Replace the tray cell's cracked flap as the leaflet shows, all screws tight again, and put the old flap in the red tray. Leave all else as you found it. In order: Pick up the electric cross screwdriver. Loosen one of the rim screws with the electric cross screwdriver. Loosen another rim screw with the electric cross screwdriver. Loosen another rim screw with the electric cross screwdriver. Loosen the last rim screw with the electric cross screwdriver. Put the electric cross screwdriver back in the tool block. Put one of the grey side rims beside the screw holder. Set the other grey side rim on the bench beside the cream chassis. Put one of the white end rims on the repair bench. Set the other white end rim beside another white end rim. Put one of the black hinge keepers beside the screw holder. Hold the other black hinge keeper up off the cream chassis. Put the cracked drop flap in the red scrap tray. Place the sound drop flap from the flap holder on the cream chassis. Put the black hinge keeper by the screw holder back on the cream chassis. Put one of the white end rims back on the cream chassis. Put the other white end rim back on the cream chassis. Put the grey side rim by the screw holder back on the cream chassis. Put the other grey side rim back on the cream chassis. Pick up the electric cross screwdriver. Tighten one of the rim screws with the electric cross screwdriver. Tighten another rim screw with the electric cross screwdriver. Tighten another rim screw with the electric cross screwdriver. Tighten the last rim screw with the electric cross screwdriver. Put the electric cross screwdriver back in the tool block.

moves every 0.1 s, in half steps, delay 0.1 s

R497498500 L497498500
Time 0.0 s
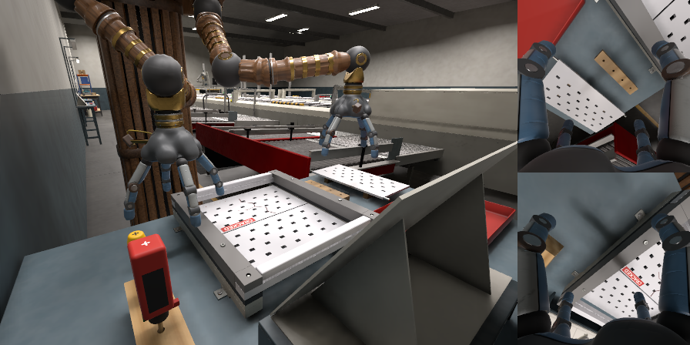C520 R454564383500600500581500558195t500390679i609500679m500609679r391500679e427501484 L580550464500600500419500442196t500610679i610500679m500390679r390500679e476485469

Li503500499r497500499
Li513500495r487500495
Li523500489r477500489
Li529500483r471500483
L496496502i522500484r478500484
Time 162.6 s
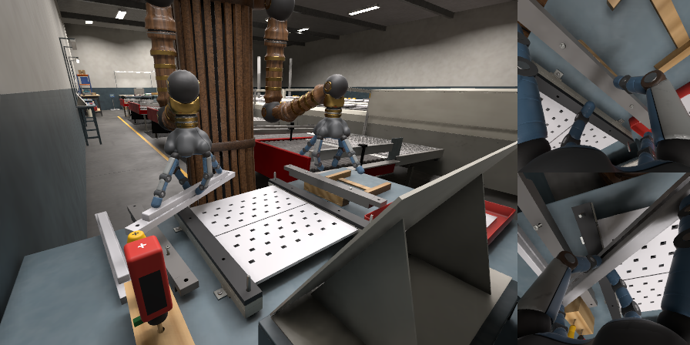C520 R458569423500600499587500451018t500481678i639500663m500519679r361500664e408528510 L569569475500600500582500558054t500536679i644500660m500463679r360500663e518528561

R552498595503532499500
R550498594501534498500
R550500594501534498500
R550500591501532498500
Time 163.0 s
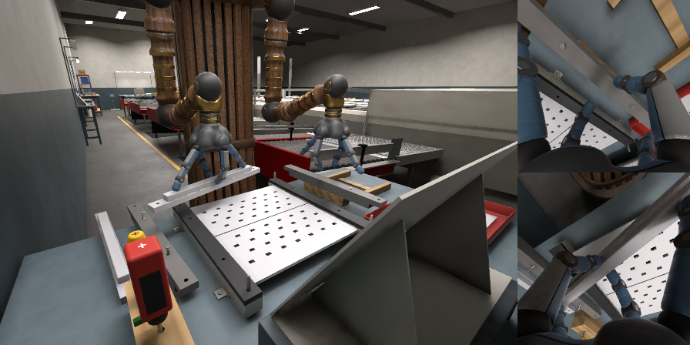C520 R468569441500600499573500432018t500481678i639500663m500519679r361500664e403526519 L569569475500600500582500558054t500536679i644500660m500463679r360500663e518528561

R542500580501528498500
R533502565503522499500
R522508541503514499500
R509512520501506498500
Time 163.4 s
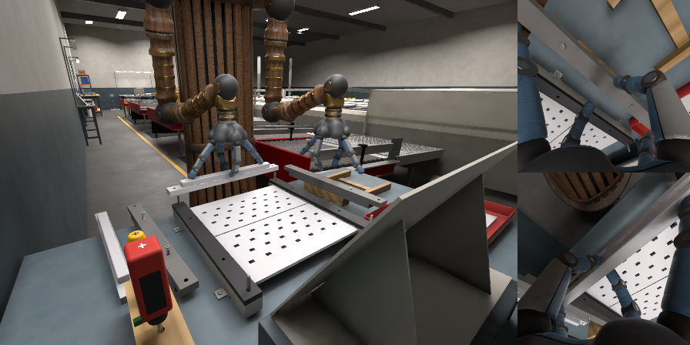C520 R477570457499600499558500419018t500481678i640500663m500519679r361500664e402525524 L569569475500600500582500558054t500536679i644500660m500463679r360500663e518528561

hold
R499500502 L497498501
R497498501
hold
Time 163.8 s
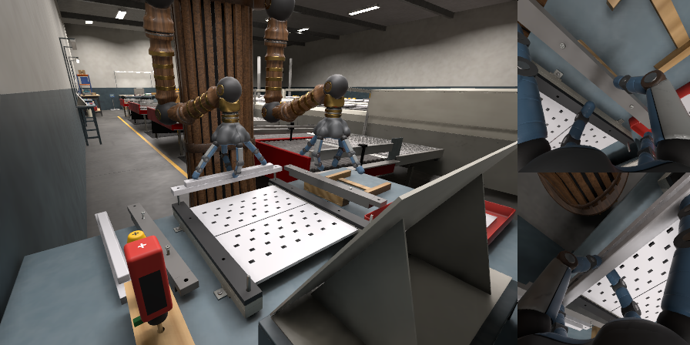C520 R478572459500600500557500418018t500481678i639500663m500519679r361500664e401525524 L569569475500600500582500558054t500536679i644500660m500463679r360500663e518528561

hold
R499498502
hold
R497500501
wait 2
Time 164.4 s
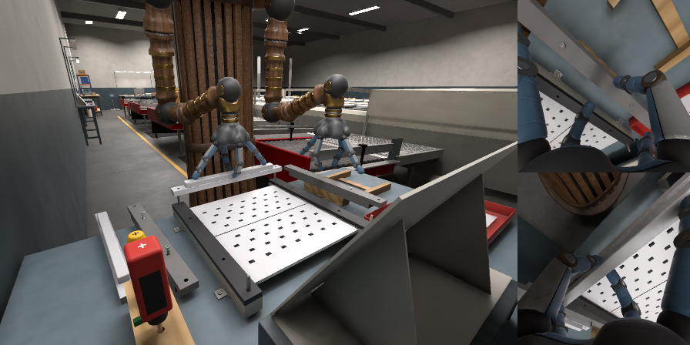C520 R478572459500600500557500418018t500481678i639500663m500519679r361500664e401525525 L569569475500600500582500558054t500536679i644500660m500463679r360500663e518528561

hold
R498500503
R496502502498500499500
R497504501
R499504502
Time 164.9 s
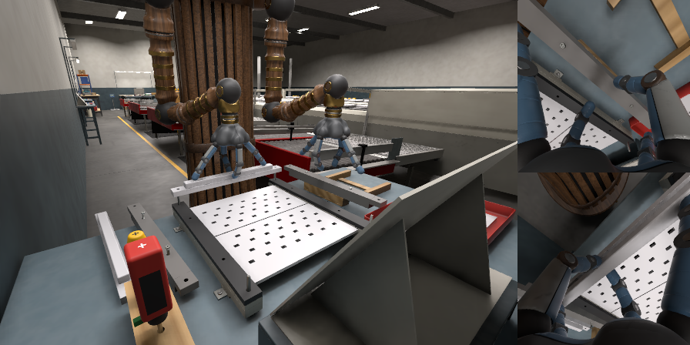C520 R478573459500600499557499418018t500481678i639500663m500519679r361500664e400525525 L569569475500600500582500558054t500536679i644500660m500463679r360500663e518528561

R499506502
R499506502
R499506502i492500506m500466476
R499504502
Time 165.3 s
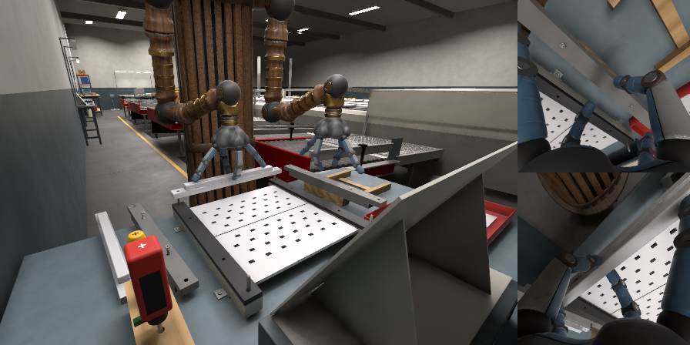C520 R478575459500600499557499418017t500481678i639500663m500519679r362500664e400525526 L569569475500600500582500558054t500536679i644500660m500463679r360500663e518528561

R499502502
hold
hold
hold
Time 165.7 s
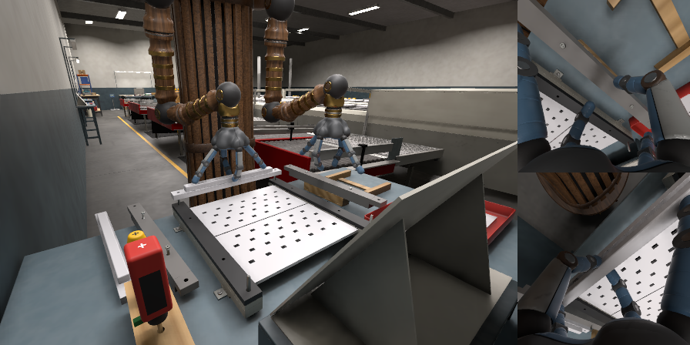C520 R478575459500600499557499418017t500481678i639500663m500519679r361500664e400525526 L569569475500600500582500558054t500536679i644500660m500463679r360500663e518528561

R499504502
R499512502
R499514502
R499514502
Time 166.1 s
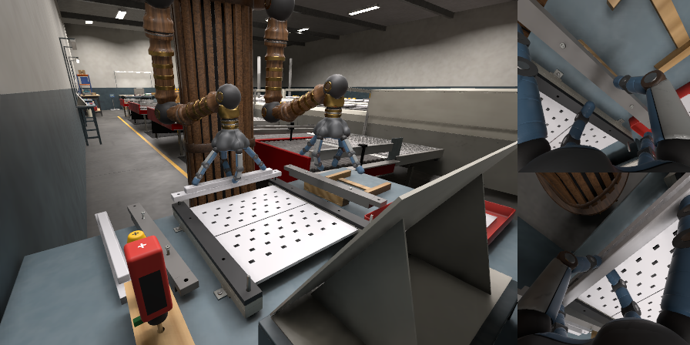C520 R478578459500600499557499418017t500481678i639500663m500519679r361500664e400525526 L569569475500600500582500558054t500536679i644500660m500463679r360500663e518528561

R499512502
R499512502
R499510502
R499508502
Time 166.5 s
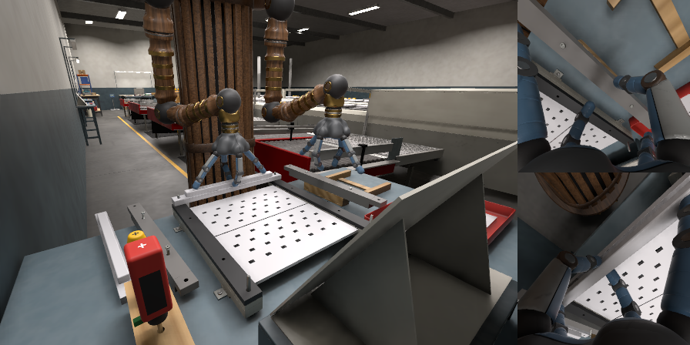C520 R478581459500600499557499418017t500481678i639500663m500518679r361500664e400525526 L569569475500600500582500558054t500536679i644500660m500463679r360500663e518528561

R499506502
R499504502
hold
hold
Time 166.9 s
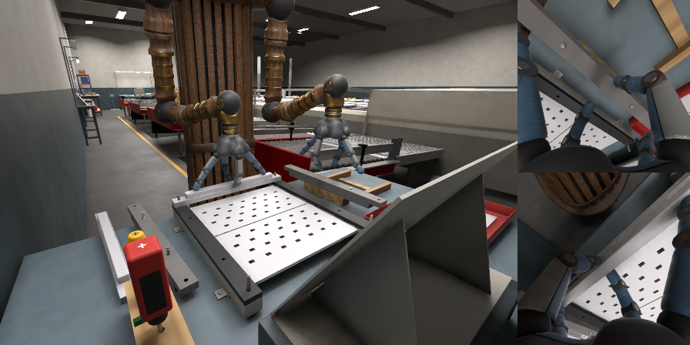C520 R478582459501600499557499418017t500481678i639500663m500518679r361500664e399524527 L569569475500600500582500558054t500536679i644500660m500463679r360500663e518528561

R499504502t500511494i496500503m500482490r504500503
Rt500500499i500499500m500499500r500501500
Rt500499500i500501500m500501500r501500500
Rt500499500i499500500m500502500r501500500
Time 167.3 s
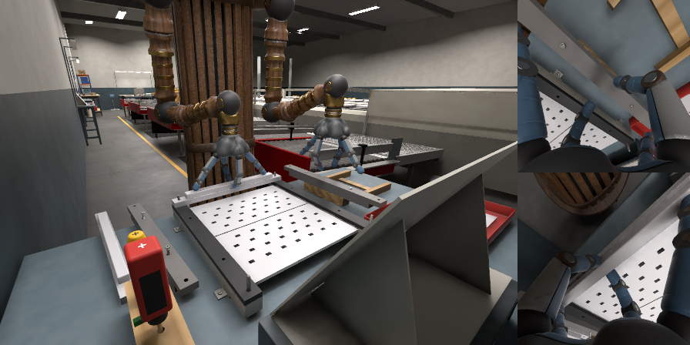C520 R478582459501600499557499418021t500479679i640500663m500520679r361500663e399525527 L569569475500600500582500558054t500536679i644500660m500463679r360500663e518528560

Rt500499499m500502499r501500501
Rt500498499i499500501m500502499
Rt500491500m500509500r500500501
Ri501501499r496500497
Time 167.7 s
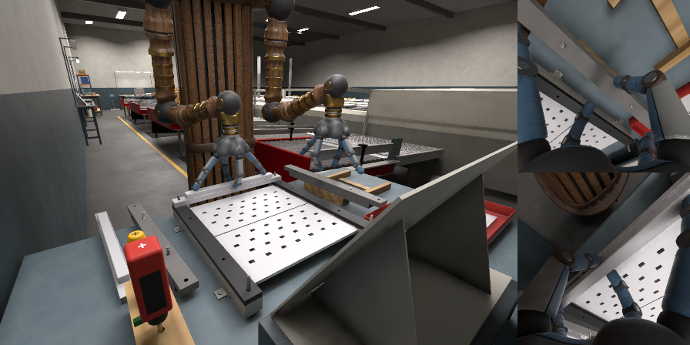C520 R478582459501600499557499418028t500475678i640500662m500523678r360500663e399525527 L569569475500600500582500558054t500536679i644500660m500463679r360500663e518528560

Rt500495501i505501496r495500496
Ri506501495r493500493
R497490501i506500495r492500493
R499470502i501500499r497500497
